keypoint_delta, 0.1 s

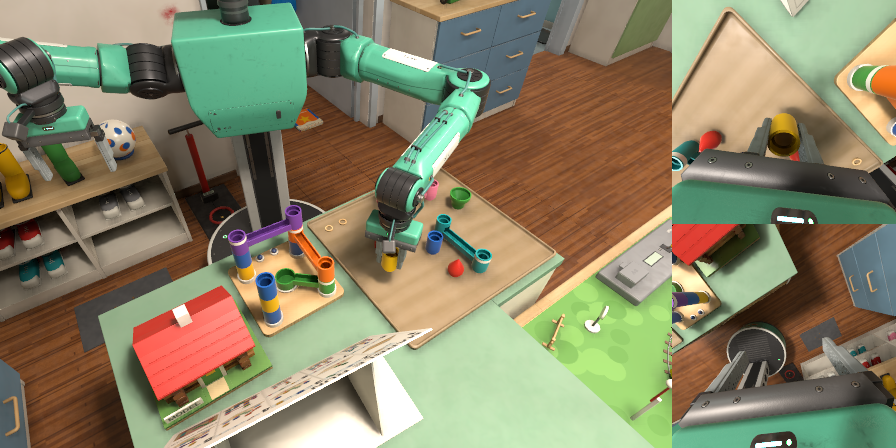R -513 489 640, 0 100 0, -97 0 -23, 110. L 115 712 586, 0 100 0, -91 0 41, 36. Base. Camera 1561, -1 71 70, 100 1 0

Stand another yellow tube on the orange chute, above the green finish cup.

R500501501 L478453496507500494491500505 B500500500
